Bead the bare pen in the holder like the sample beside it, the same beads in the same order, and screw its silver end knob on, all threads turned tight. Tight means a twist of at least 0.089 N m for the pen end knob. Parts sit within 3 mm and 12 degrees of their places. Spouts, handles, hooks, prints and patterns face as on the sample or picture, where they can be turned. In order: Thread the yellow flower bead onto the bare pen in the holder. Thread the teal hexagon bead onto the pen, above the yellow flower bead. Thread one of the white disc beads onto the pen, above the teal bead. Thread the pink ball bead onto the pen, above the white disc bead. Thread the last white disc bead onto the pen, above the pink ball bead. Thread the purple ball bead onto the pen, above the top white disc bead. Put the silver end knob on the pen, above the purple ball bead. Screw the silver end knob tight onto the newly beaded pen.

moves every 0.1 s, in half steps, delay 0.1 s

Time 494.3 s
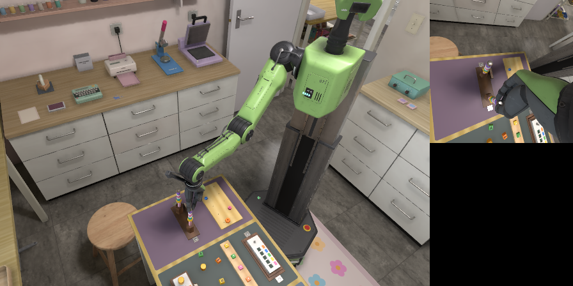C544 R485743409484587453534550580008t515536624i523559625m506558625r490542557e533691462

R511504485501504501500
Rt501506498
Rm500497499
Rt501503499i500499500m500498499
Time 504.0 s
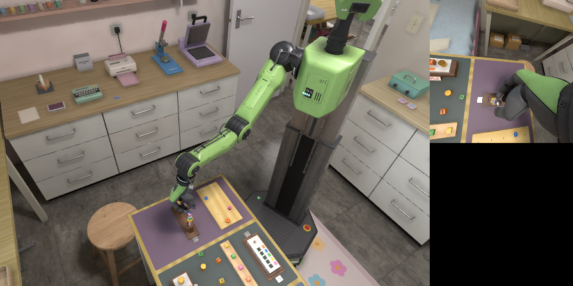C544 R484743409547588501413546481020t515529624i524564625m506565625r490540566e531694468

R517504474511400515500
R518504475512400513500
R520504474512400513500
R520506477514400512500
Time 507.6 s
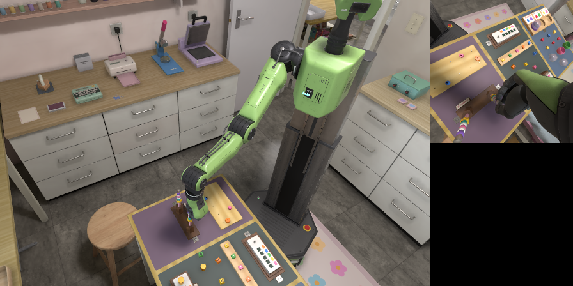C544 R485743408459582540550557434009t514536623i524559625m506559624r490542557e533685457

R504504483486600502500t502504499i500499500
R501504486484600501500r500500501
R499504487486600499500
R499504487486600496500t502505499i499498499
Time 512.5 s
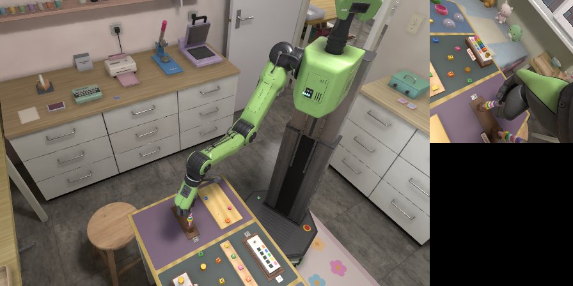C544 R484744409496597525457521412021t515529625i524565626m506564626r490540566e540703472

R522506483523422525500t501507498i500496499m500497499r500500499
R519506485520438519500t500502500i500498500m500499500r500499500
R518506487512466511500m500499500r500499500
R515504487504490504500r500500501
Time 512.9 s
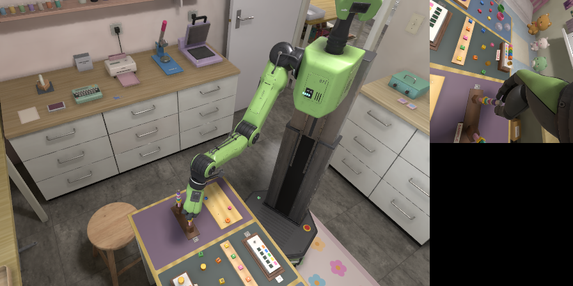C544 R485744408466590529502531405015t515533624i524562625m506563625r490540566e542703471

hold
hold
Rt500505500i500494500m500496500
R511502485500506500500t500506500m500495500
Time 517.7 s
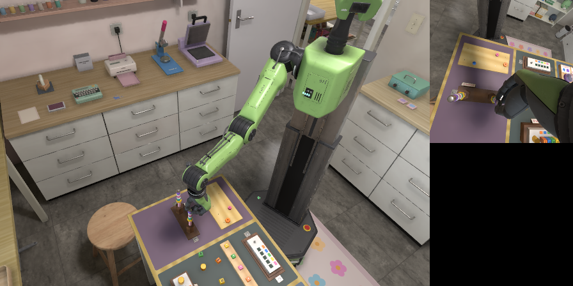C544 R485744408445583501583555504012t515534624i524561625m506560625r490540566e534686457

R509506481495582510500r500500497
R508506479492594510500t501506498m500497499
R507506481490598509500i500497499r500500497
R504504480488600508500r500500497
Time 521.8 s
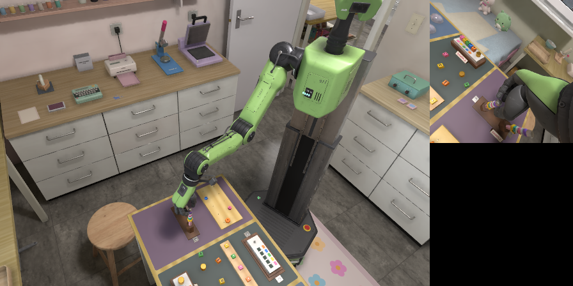C544 R484744409510597521441523423021t515528625i524565625m506564625r490540566e538702472

R524506481521408532500
R522504483521412529500t500503500m500499500
R521504484520424525500t501507498i500498499m500497499r500500499
R519506485516446518500t500502500i499500500m500499500r500500501
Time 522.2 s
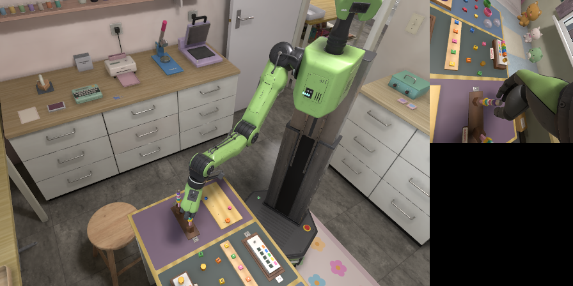C544 R485744408472591529493529404018t515531624i524564625m506564625r490540566e541703471

R516506485508472509500t501505499i500498500m500498499r500500499
Rt500506499i500497500m500497499r500500497
Rt500499500i501500500m500499500r500500501
Ri500499501m500501501r500500501
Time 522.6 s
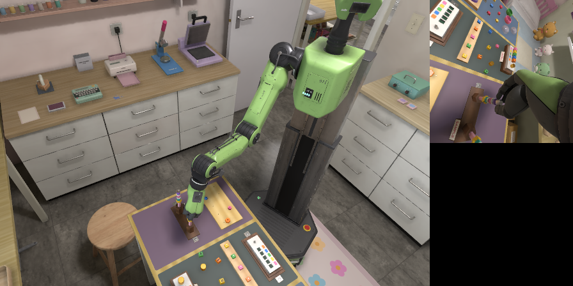C544 R485744408465589528504532405012t515535624i524563625m506561624r490540564e542703471

Ri500501500m500499501r500500502
Rm500496500
R512504486500504500500m500495500
R509502486495522494500t500503500i500498500m500499500
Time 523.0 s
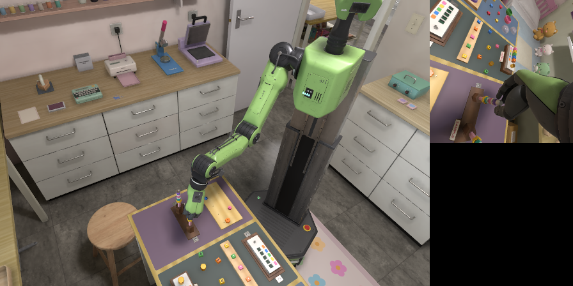C544 R485744408465589528503531405014t515532624i524563625m506558625r490540566e542703471

R508502488488544489500t501514496i499493498m500496497r500500498
R505504488481564482500t500504500i500496500m500498500r500500501
R505504488479578476500t500498500i500501500m500500501r500500501
R503504489477584475500t502508498i499496499m499496499r500500499
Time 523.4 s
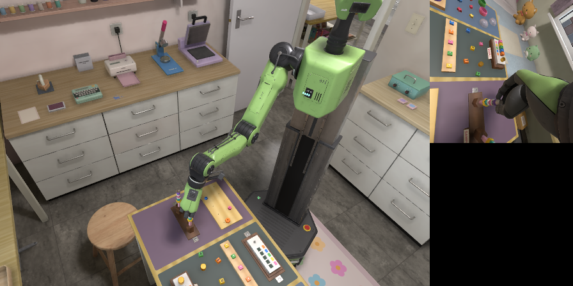C544 R485744408491596526464521409010t514535624i524561625m506557625r490540566e540703473

R505506490479582473500t504520492i498492497m499491495r500500497
R506506489481574476500t504526489i498488496m499488494
R506504489485560481500i498487496m500492496r500500497
R508504488493536490500i497485495m500495498r500500497
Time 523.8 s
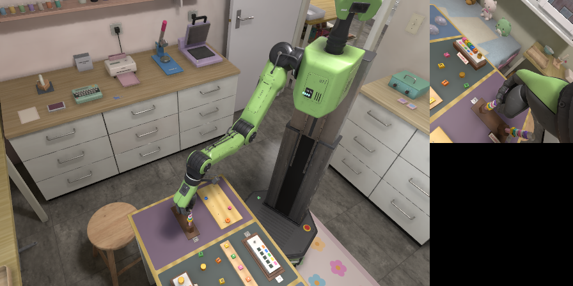C544 R484744409518598509425520437000t513541622i524562625m505550621r490540563e539704475

Rt506520491i497482493
Ri496481493m500498500r500500497
R511504485501500501500t508520491i496481492
Rt508521491r500501497
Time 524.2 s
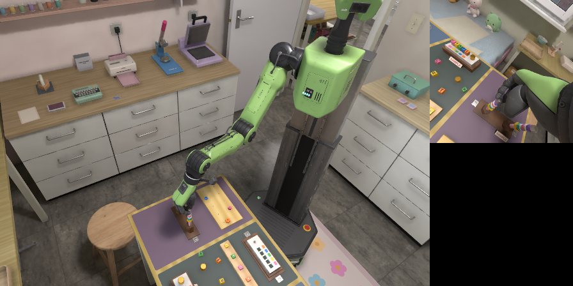C544 R484744409520598506422520441000t512541622i524561625m506549622r490540559e539704476

Rt508520492i497482493
Rt504510497i499491497m500499500r500500499
Rt500500499i500501500m500501500r500499502
R512504484t500498500i499502500m500502500r500499502
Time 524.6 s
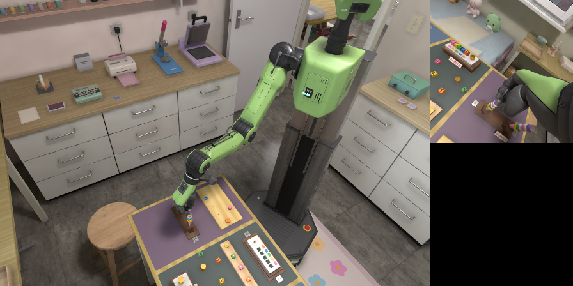C544 R484744409520598506422520441000t512541622i525562625m506549622r490540558e539704476

Rt500497500i499503500m500503500
Rt500497500i500503500m500505501
Rt501493501i500505500m500512502r500500502
Rt502493501m501515503r500500504
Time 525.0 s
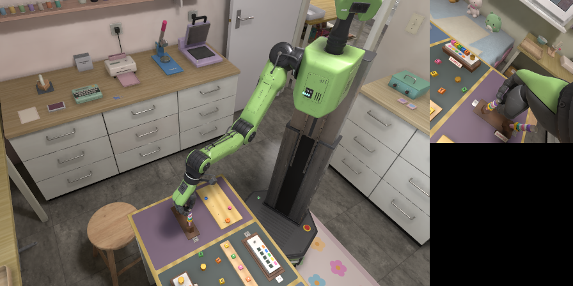C544 R484744409520598506422520441009t512536622i524566626m506554622r490540560e539704475

Rt502494502i499500500m501512503r500500505
Rt502496501i499497500m500505502r500500504
hold
Ri500498500m500499500r500500502
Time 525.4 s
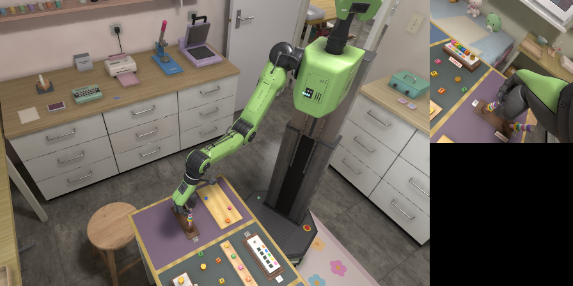C544 R484744409520598506422520441020t515530624i523565626m506565625r490540565e539704475

hold
hold
R514504482507482507500
R517504480511460515500
R518504478515444519500
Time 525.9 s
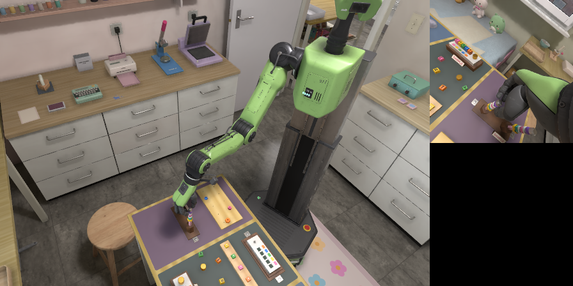C544 R484744409514598513431519431020t515530624i524565626m506565625r490540566e539704475

R519504480520434522500
R519502480521430524500
R519504480520432522500t500502501i500497500m500498500
R521506481519440518500t501506499i500496499m500497499r500501499
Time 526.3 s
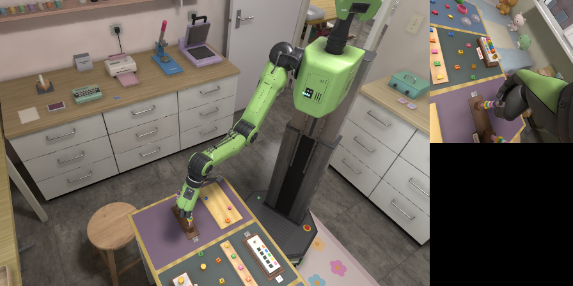C544 R485744408487595527470522407020t515530624i524564626m506564625r490540566e540703472

R518506484516452515500t500502500i500498500m500498500r500501500
R516504485511472509500
hold
hold
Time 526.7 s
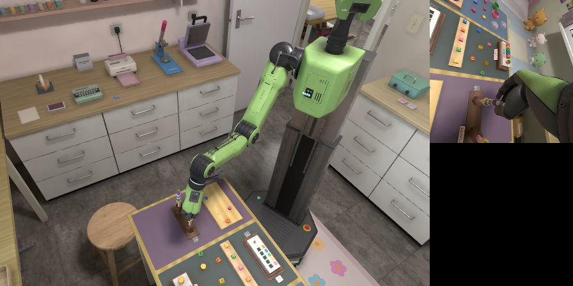C544 R485744408474592530490528404015t515532624i524563626m506562625r490541566e541702471

hold
Rt500504500i500494500m500495500
R511504485500506500500
R509502486495524494500i500494500m500495500
R508502488488546487500t501503499i500498499m500499499
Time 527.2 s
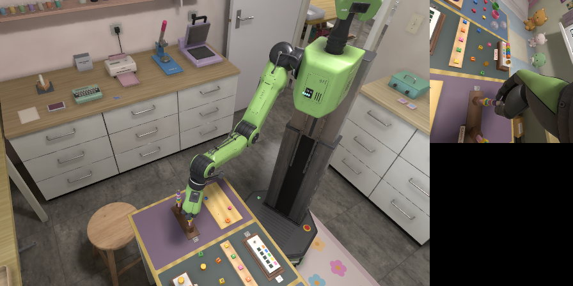C544 R485744408477593530487527405010t515533625i524559626m506559626r490541566e541702471

R505504488483566481500t502512496i499495497m500496497r500500498
R503504489480576478500t502520493i498492496m499492496r500500497
R505504490481572479500t502520492i498491496m499491496
R506504489487558482500t503512496i499494499m499494498r500500497
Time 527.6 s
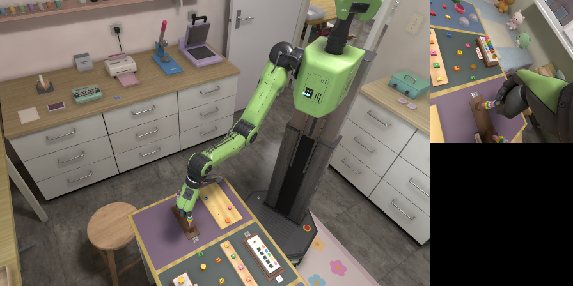C544 R485744408504598521446520418006t514537623i524557625m506558625r490541564e539703473

R509504486493532490500i499494498m500493497r500500497
R511504485t504512496
R511504485501502501500i498493497r500500497
Rt503514495
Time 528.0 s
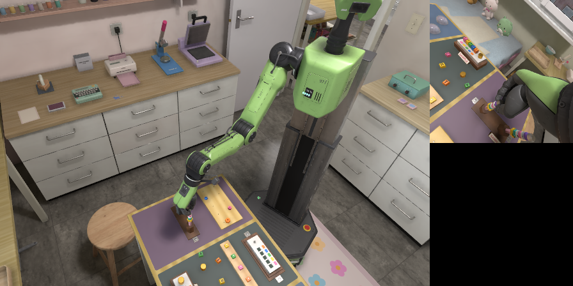C544 R484744408515598514432520430006t515537624i524557625m506558624r490541561e539703474

Rr500501497
R512504484500504500500t503515494i498492497m500493497r500501497
R511504485496520496500t503517494m500492497
R511504488490534492500i498491497r500501498
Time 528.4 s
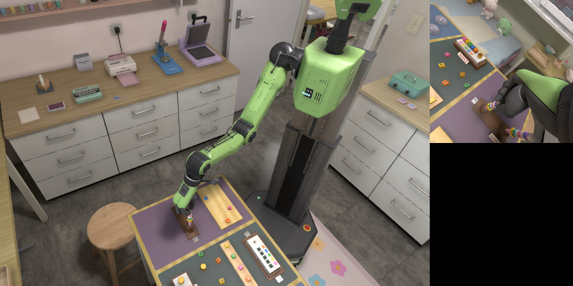C544 R484744408516598513430520432006t515537623i524557625m506558624r490542557e538703474

R511504488488540489500t503518493
R511504488491538490500
R512506486496522493500t504519492m499491496r500501500
hold
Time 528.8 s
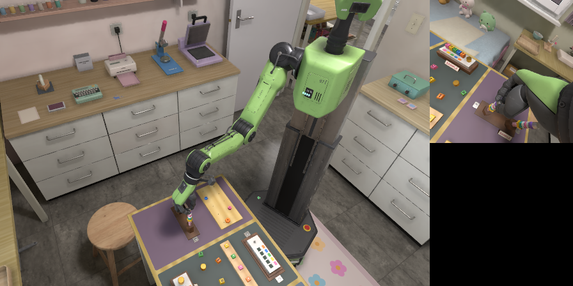C544 R484744409525597499415521451006t515536624i524557625m507558624r490543556e539704476

Rt504521491i498490496m499490496
R514504482m499491497
Rt502515495i498493497m500494498
Rt501504499i499498500m500498500
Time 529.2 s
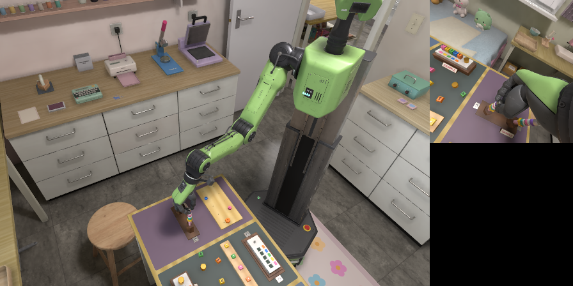C544 R484744409525597499415522452005t515537623i524556625m506557624r490543556e538704476

R514504482503496503500t500499500i500501500m501501500
R515504481505478509500t500498500i500502500m500503500
R517504480510456518500t500497500i500503500m500504500
R518502478516438523500t500496500i500504500m500505500
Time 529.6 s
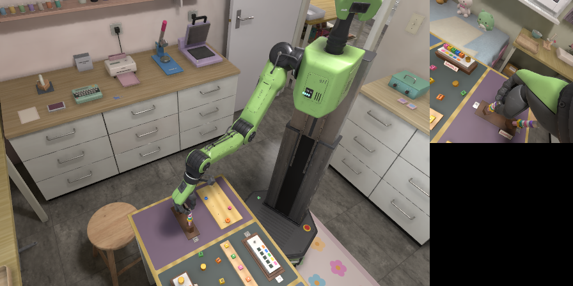C544 R484744409521598504421519442010t515534624i524558626m506559624r490543556e539704476

R521502478521428527500
R521502478523424528500i500504500r500498504
R519504480524422527500t500498500m500501501r500497506
R521506481526422525500m500501501r500497507
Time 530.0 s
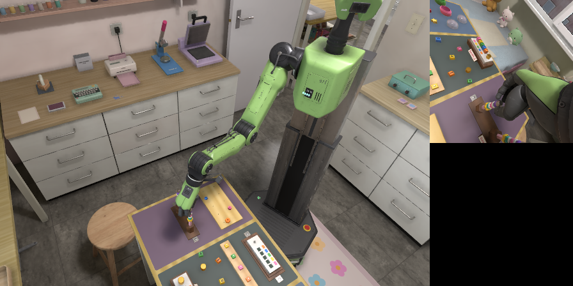C544 R485744408493597523459518411017t515531624i524563626m506563624r490542558e541704473

R521506484524426524500i499499500m500502501r500499507
R519504485522436521500t501506499i499495499m500499500r500500504
R518504487518450516500t500502501i500498500r500500503
R516504485511472509500t501507499i500496499m500496499r500500499
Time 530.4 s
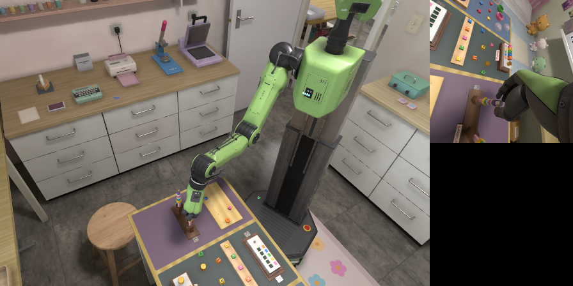C544 R485744408464589527504531405016t515532624i523561625m506564625r490540565e543703471

Rt500498500i500501500m500501500r500500501
Rt500506498i499497499m500497499r500500499
Rt501510497i499494498m500495498r500500497
Rt500506499i500496499m500497499r500500497
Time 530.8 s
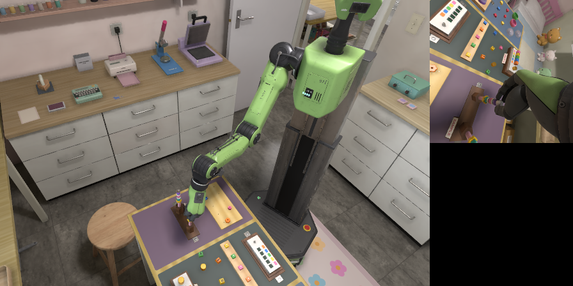C544 R485744408460588527511534406012t515534623i523560625m506562624r490540565e543703471

Rt501506499i499495499m500498500r500500497
R512504486500502500500t501508498i499494499m500498500r500500497
R509504486496520496500t501511497i499493498m500496499
R508504488486546488500t501513495i499492497m500495498r500500497
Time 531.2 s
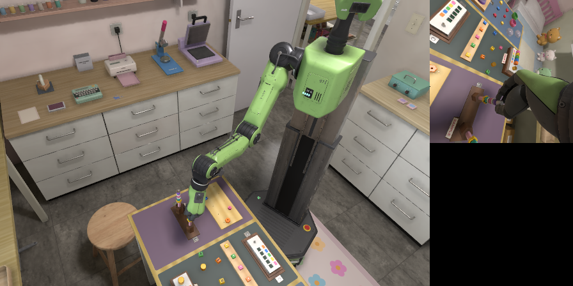C544 R485744408462588527509533406009t515536623i523559625m506560624r490540561e542703471

R505504488480570481500r500501497
R503504489474586475500t503514495i498491497m499494497
R502504487473594470500m499493498r500501498
R502504490475598469500i499493498r500501498
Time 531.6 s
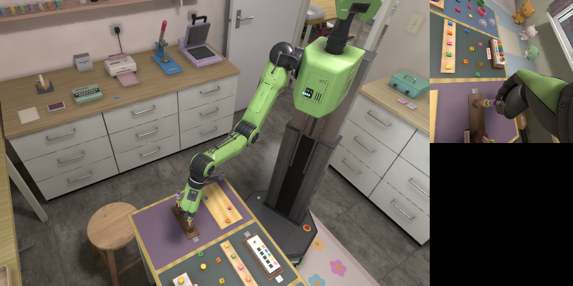C544 R485744408492597524461519410006t513537623i524557624m506559624r490541558e540704473

R502504490479588471500t505513496
R505504490483574475500t507513496m500493497r500501499
R508504488489548485500r500501499
R509504486496520496500i498494498
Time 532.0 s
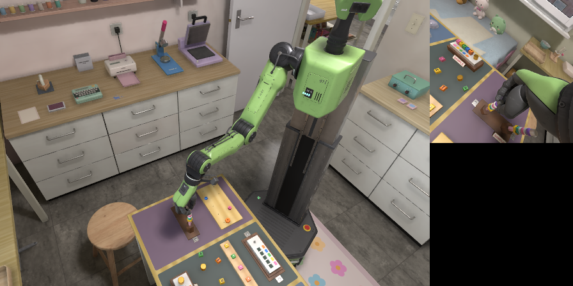C544 R484744408522597504420521444006t514537623i524556625m506559624r490542556e539704476

hold
Rt504515494i498492497
Rt503513495i498493497m500495498
hold
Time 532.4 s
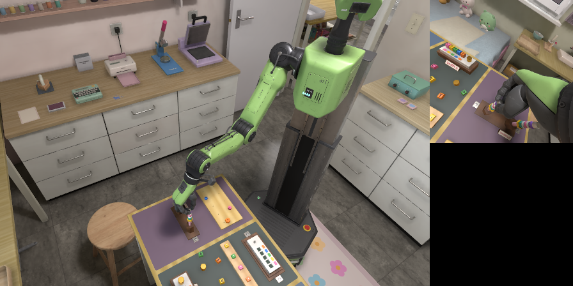C544 R484744409523597502418521447006t516537623i524557625m506558624r490543555e539704476

Rt502508497i498495498m500497499
Rt500501500i500499500m500499500
R514504482504490504500t500499500i500501500m500501500
R517504480509466513500t500498500i500502500m500503500
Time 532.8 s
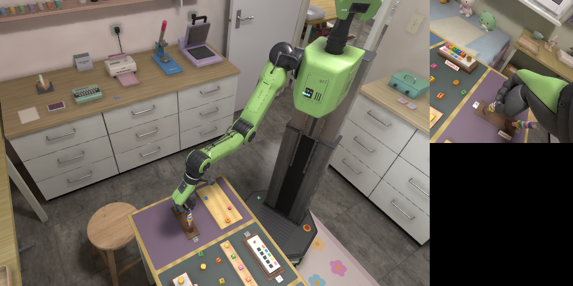C544 R484744409523597503418521446008t516536623i524558625m506558624r490543555e539704476

R518504478516442521500t500497500i500504500m500504500
R521502478523420528500
R522502480527408533500
R522504480529404533500t500498500i500503500r500498505
